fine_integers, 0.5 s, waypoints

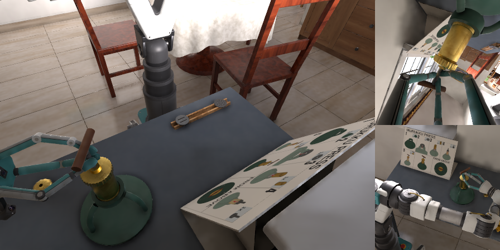R 522 -331 230, 26 96 2, -96 26 6, 6, tips 0 -8 198, 10 5 200, -7 6 200. Camera 792 -283 560, -59 33 -74, 47 88 2
52153,-33087,23000,-9647,13496,10669,604,0,-771,19821,967,527,19984,-706,641,19981

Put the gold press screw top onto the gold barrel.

50902,-35873,22999,-9705,13487,10633,1362,0,-1321,19844,1376,673,19971,-1267,830,20004
